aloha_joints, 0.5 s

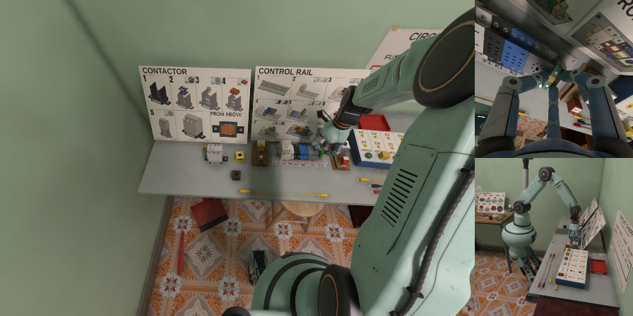R joints 14 31 105 2 37 74, 463 -120 54, 1 -1 -100, 0 -100 1, 22, tips 0 -18 146, 18 10 145, -16 9 145. Torso joints 288. Base. Camera 37 213 673, 51 2 -86, 4 -100 0
[0.242, 0.539, 1.833, 0.038, 0.643, 1.300, 0.15, 0.000, -0.018, 0.146, 0.018, 0.010, 0.145, -0.016, 0.009, 0.145, 0.288, 0.000, 0.000, 0.000]

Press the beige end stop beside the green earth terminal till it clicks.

[0.241, 0.540, 1.834, 0.039, 0.642, 1.299, 0.12, 0.000, -0.018, 0.146, 0.016, 0.009, 0.145, -0.014, 0.009, 0.145, 0.287, 0.000, 0.000, 0.000]
